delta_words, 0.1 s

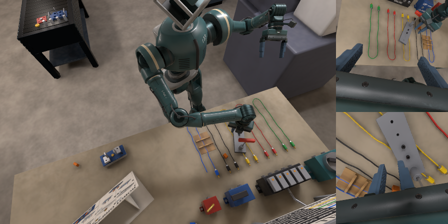R 304 931 397, 2 100 2, 94 -1 -34, 24. L 487 704 717, -5 68 -73, -96 -23 -14, 110. Base. Camera 1025, -6 87 50, 100 7 0

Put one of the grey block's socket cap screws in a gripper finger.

R right 29 down 28 away 4 tipnear 2 ccw 11 tipleft 1 L right 0 tipaway 0 B500500500
